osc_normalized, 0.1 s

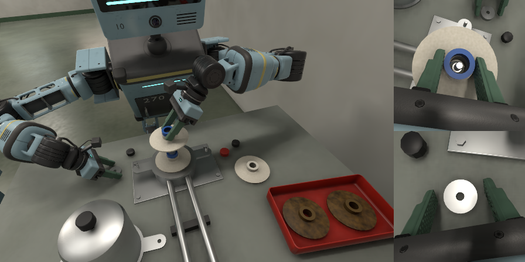R 393 -244 20, -21 54 -82, 93 36 0, 62. L 452 -36 187, 6 -64 -77, -100 -10 0, 39. Base. Camera 908 -59 571, -73 18 -65, 28 96 -5

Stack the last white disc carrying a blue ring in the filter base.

[0.000, 0.000, 0.000, 0.000, 0.000, 0.000, -0.12, 0.002, -0.001, -0.077, 0.000, 0.000, 0.000, 0.47, 0.000, 0.000, 0.000]
